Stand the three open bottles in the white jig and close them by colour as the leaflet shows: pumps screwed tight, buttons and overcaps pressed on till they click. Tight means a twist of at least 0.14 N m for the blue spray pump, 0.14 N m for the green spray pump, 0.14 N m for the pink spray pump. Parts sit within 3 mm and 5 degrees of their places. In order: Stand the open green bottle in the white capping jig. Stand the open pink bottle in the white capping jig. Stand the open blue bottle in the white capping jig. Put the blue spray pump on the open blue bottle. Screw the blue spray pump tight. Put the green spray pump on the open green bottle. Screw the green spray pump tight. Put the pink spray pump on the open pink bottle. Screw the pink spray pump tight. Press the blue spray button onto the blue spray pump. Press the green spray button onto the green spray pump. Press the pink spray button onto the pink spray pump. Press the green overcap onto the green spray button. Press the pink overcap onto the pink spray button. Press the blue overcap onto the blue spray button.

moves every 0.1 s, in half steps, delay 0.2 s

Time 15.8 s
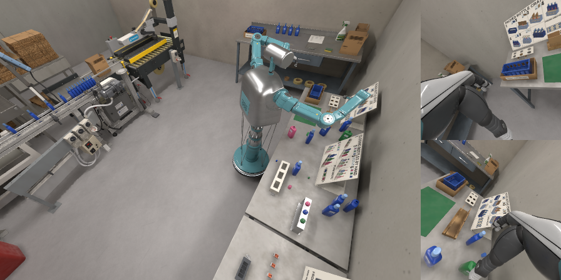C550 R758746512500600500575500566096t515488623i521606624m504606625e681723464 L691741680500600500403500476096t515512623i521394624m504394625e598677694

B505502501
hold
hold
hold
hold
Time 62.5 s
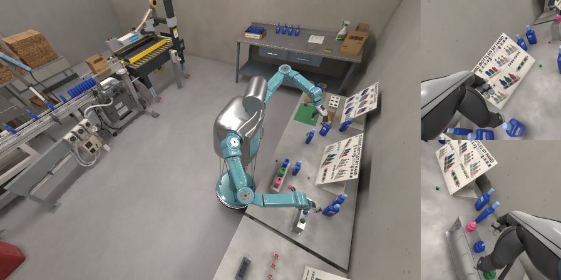C550 R627784338500600500600500496069t515505624i522588625m504589626e532741346 L688750491500600500432500573048t515485624i521422625m504422625e632691568

R504512501t500508500i500492500m500492500
R506524501500498500500t500512500i500488500m500488500
R504530501t500511500i500488500m500488500
R502532500t500509500i500495500m500494500
R502530500t500502500i500496500m500496500
R500524502t500503500
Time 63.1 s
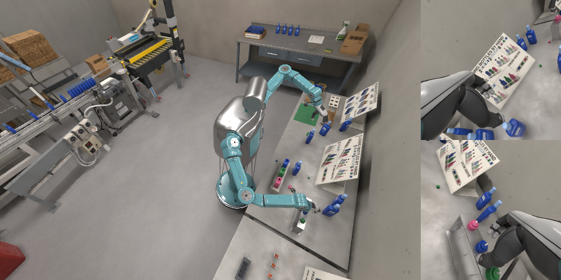C550 R628788338500600500600500497046t515516625i522577626m504577626e534742347 L688750491500600500432500573048t515485624i521422625m504422625e632691568

R500514500i499496499m500497499
Rt500501500i500499500m500499500
Rt500501500
Ri500501500
Rt500503500i500497500m500497500
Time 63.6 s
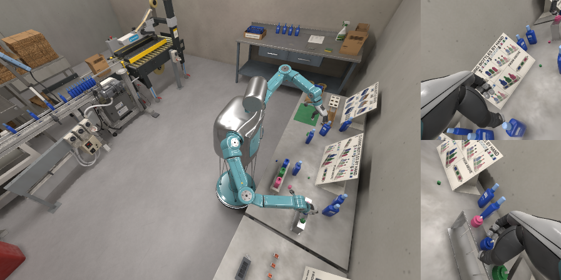C550 R629793338500600500600500497037t515520625i521572625m505573626e534744348 L688750491500600500432500573048t515485624i521422625m504422625e632691568

Rt500505500i500495500m500494500
Rt500506500m500494500
Rt500505500i500495500m500494500
Rt500505500i500495500m500494500
Rt500505500i500495500m500494500
Rt500501500i500499500m500498499
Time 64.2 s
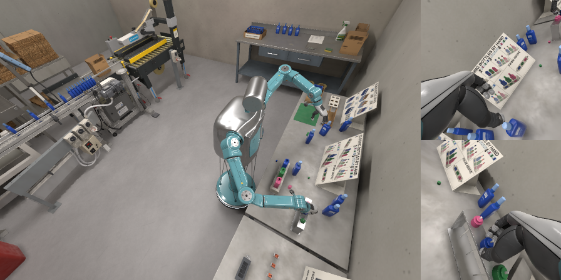C550 R629793338500600500600500497024t516527625i521566625m505565626e534744348 L688750491500600500432500573048t515485624i521422625m504422625e632691568

Rt500505498i500498499m500498498
Rt500510497i499496498m500497498
hold
R500498500
R500482500500496500500m500496499
